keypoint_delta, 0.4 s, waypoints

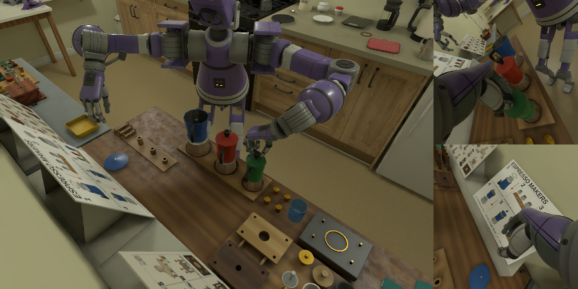R -373 527 686, 0 100 0, -11 0 -99, 34, tips 15 23 124, 23 72 126, 6 72 125, -10 40 66. L 138 645 629, -4 100 -4, 87 1 -50, 16, tips 14 -28 125, 24 -57 125, 6 -60 126, -10 -43 56. Base. Camera 832, 0 70 72, 100 0 0

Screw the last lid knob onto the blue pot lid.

R500500500500500504499500495t499499500i500500500m500500500r500500499 L501501499484499506513499496t500490497i499502499m500507497r500500500 B500500500
